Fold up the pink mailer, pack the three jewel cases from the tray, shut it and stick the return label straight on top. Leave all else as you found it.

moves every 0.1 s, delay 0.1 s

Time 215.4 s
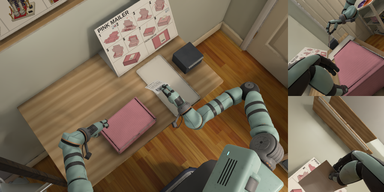C569 R518796372439537570476407528000t513535604i517544604m503543605e619798371 L452809329514598515434521428036t513485604i517436605m503436605e457743247

R467499462501498501500e454517486
R467499463501498501500e455515483
R467498463501498501500e456512480
R468499463501499501500e457509478
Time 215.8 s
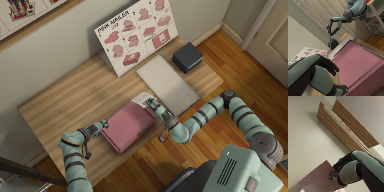C569 R502796355437536569476407526000t513535604i517544604m503543605e598807364 L452809329514598515434521428036t513485604i517436605m503436605e457743247

R468501463501499501500e459507476
R467503464e461505473
R468504468e466503473
R482502481500499500500
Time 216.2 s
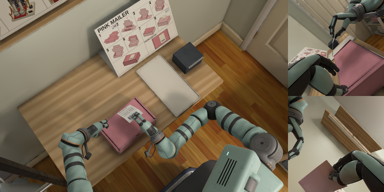C569 R487797339437534569477406525000t513535604i517544604m503543605e579811353 L451809329514598515434521428036t513485604i517436605m503436605e457743246

R496500494
hold
hold
hold
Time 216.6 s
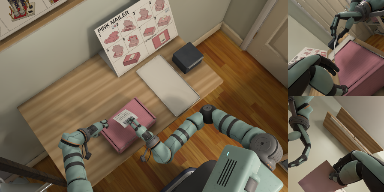C569 R483798336436534569477406525000t513535604i517544604m503543605e574811348 L452809329514598515434521428036t513485604i517436605m503436605e457743247

hold
R502498500
R502498501t500509497
hold
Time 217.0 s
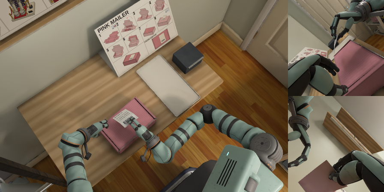C569 R483798336436534569477406525000t513535604i517544604m503543605e574811348 L451809328514598515434521428036t513485604i517436605m503436605e457743247

hold
hold
hold
R501508500502498498500
R501517500504497495500 L502498500
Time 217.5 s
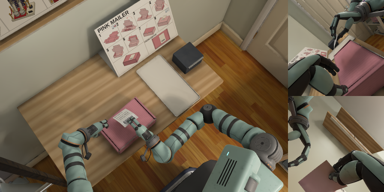C569 R483799336436534569476406524000t513535604i517544604m503543605e574811348 L451809329514598515434521428036t513485604i517436605m503436605e457743247

R502518500504497494500 L504499502499501501500
R502517499502497495500 L507500505498501502500
R503514498499498495500e502501501 L512501510498500502500
R504511497496500496500e501502500 L514502513497500503500
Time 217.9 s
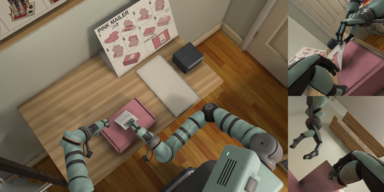C569 R483807336436536568468407519000t513535604i517544604m503543605e577812350 L453810330513598513433518428036t513485604i517436605m503436605e458743248

R503505497497500498500e500502499 L510500508
R502500499499500499500
hold
hold
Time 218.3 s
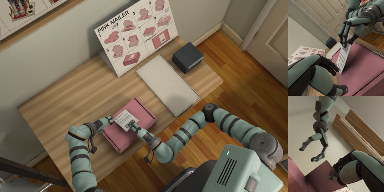C569 R484810335437541566465409522000t513535604i517544604m503543605e577812350 L456811333511599511433515428036t513485604i517436605m503436605e460742252

hold
hold
L503498501
hold
hold
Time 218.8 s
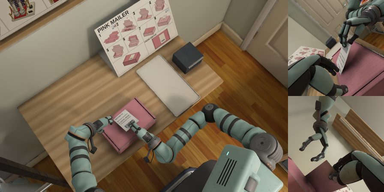C569 R484810335437541566465409522000t513535604i517544604m503543605e577812350 L456811333511599511433515428036t513485604i517436605m503436605e460742252

hold
R502501499499500499500 L508499506499501501500
R503503498498500498500 L515500512497502503500
R503505498495500496500 L519500516497502504500
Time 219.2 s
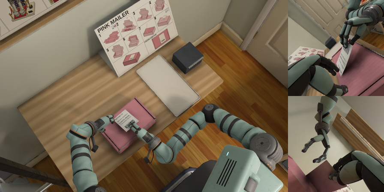C569 R484811335438542566463410523000t513535604i517544604m503543605e577813350 L458811335510599510432514428036t513485604i517436605m503436605e460742253

R503507498493500493500t499508497i500494498m501494497 L522501518497501503500
R503507498491500492500 L523503519497500503500
R503507498491500492500 L522506518497500503500
R502505499492500493500e500500500 L519509516498501503500
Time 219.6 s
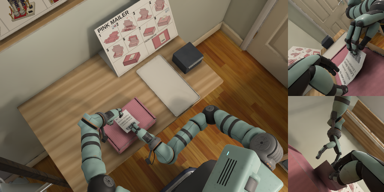C569 R485815334443556560454417533000t513535604i518544605m503542605e578815348 L467813343505600504430506429036t513485604i517436605m503436605e465740262

R502503499494500494500 L516512513498501503500
R502501499497500496500 L511515508498501503500
R501499499499500499500 L506516503498500503500
L503509500
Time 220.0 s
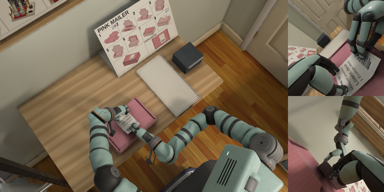C569 R486817334447564556448424539000t513535604i518544605m503542605e578815348 L472819348501600500429501430036t513485604i517436605m503436605e469743269

hold
hold
Li501500501
Rt499507497i499496498m501496498 Lt500499500
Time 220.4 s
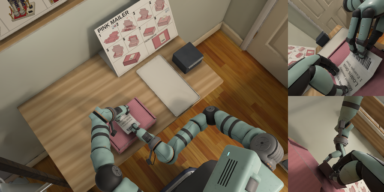C569 R486817333447564556449424539000t513535604i518544605m503542605e578815348 L473820349499600500429500429036t513486604i517437605m503437605e470743271

Rt500502499i500499499m500499499
Rt500499500i500501500m500501500 L501503499m500499501
Rt500499500i500501500m500501500 Lt500498500
Rt500498500i500502500m500502500 L501503499499501500500i501499500
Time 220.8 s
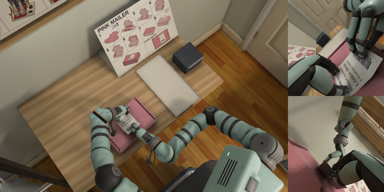C569 R486817333447564556449424539000t513533604i518545605m503543605e578815348 L473820349500600500429500429036t513486604i518437605m504437605e470744271

Rt500497500i500503500m500503500
Rt500494500i500506500m500507500 Lm500498501
Rt500486500i500511501m500512500 Li500499500
Rt500486500m500511500
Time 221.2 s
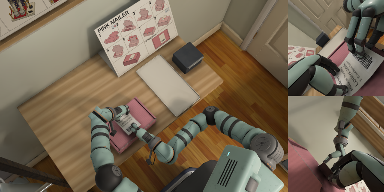C569 R486817333447564556449424539007t513529604i518549604m503548605e578815348 L473820349500600500429500430036t513485604i518437605m503437605e470744271

Rt500487500
Rt500491500
Rt500498500 Lt499498500
R502499500t500500501 Lm500497501
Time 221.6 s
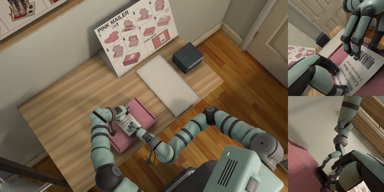C569 R486817333447564556449424539027t513517604i518557605m503557605e578815348 L473820349500600500429500430036t513485604i518436605m503437605e470744271

R507497494499500500500t500501501
R511494489498500499500t500502501 Li499499500
R508493492494500495500t500503500 Lm500497502
R502492499488500490500e495501494
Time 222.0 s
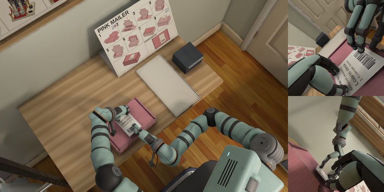C569 R489816330448567554447426541026t513519605i518557605m503557605e579817347 L473820348500600500429500430036t513485605i518436605m503437605e470744271

R498492504484501487500e491499493
R496492507482501485500e488498491 Lt499499500
R494494509481499484500 Li500501500
R492497510482498483500e485488497
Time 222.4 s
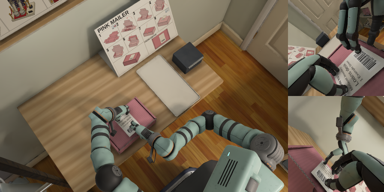C569 R488813332465587534434451557024t513520605i518557605m503557605e575818343 L473820349500600500429500430035t513484605i517436605m503437605e470744271

R490501511483497482500e484476508
R490504512484495482500e486468515
R492506510487495485500e491471515
R494508507490497489500e494477512 Lm501496502
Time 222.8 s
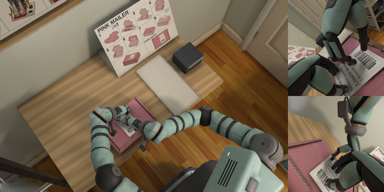C569 R484816336489599509422486561024t513520605i518557605m503557605e569809345 L473820349500600500429500430035t513484605i517437605m503437605e470744271

R497512505495499494500e499485510 Lt499500500
R499513502e504491509
R501508501e504496506
Rt500501500i500501500
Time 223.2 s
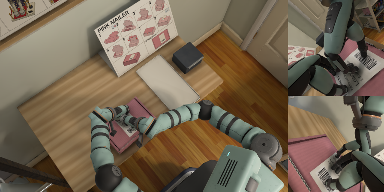C569 R483820337497600503420496560024t513521604i518557605m503557605e568801350 L473820349500600500429500430035t513484605i517437605m504437605e470744271

Lm500495502
Rt499500500
R502501501500499500500t499497500i500504500m500503500 L500501498500500500500t499503500i500498500m500493502
R508487503501495502500t499490500i500509500m500509500 L497488492501497498500t499510499i500492500m500486501
R517471507503492504500t499481500i499517500m500513500 L493473484503494497500t500514499i500488500m500480500
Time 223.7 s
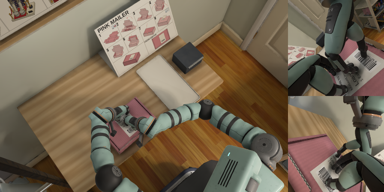C569 R483820337497600502420497560024t514521604i518558605m503558605e568801350 L473820348500600501429500430036t512485605i517436605m503436605e470744270

R527469510503490505500t500483500i500515500m500515500 L492469474504490497500t501510500m500490499
R535476512502489504500t500490500 L493476464503486497500m500499499
R539482515502488503500i500503500m500507500 L493482459503484498500i501498500m500504499e487483451
R540485518501488502500m500502500 L492485459503484498500e489487449
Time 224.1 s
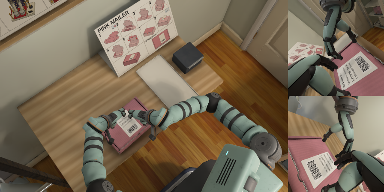C569 R493809342490599505413489547058t513503605i518575605m503574605e579800359 L469810338504600506441507420062t512497604i517425605m503421606e465733254

R540487520501489502500 L490487459503483498500m500502500e492491449
R540488520501489502500 L490487458503483498500e495494447
R541488519501488502500 L490486457503483498500e499496447
R538487517501489502500 L492486461503484498500e503497452
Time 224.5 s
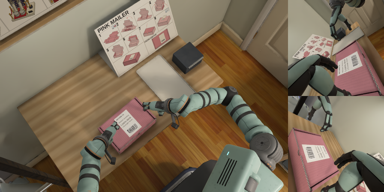C569 R510804350485599504406485531060t512503605i518575605m503576605e598801367 L464804320504599513464514408061t513498604i518424605m503424605e461728229

R524492510501494501500 L496492476501491499500e503499473
hold
hold
R500499501
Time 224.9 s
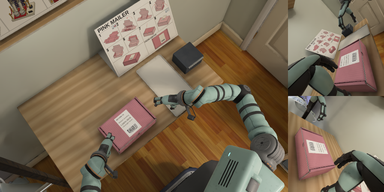C569 R521800355482598504404482521060t512503605i518575605m503576605e609801369 L462800309503598517479517404061t513498604i518424605m503424605e462727216

L501498499500500500500
hold
R502498498
R502498498
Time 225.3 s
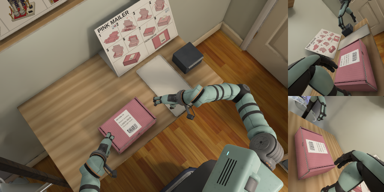C569 R521800355483598504404483521060t512503605i518575605m503576605e609801369 L462800309503599517479517404061t513498604i518424605m503424605e462727215

hold
R501499500
hold
hold
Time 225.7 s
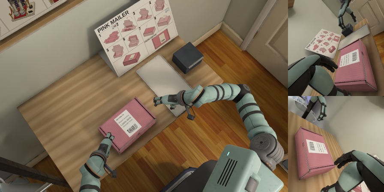C569 R521800355483598504404483521060t512503605i518575605m503576605e610801369 L462800309503599517479517404061t513498604i518424605m503424605e462727216

hold
hold
hold
hold
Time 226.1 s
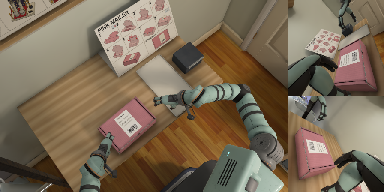C569 R521800355483598504404483521060t512503605i518575605m503576605e610801369 L462800309503599517479517404061t513498604i518424605m503424605e462727216

hold
hold
hold
hold
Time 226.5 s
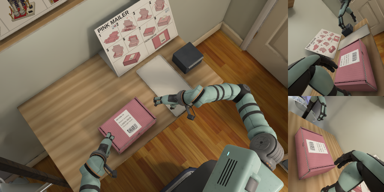C569 R521800355483598504404483521060t512503605i518575605m503576605e610801369 L462800309503599517479517404061t513498604i518424605m503424605e462727216

done
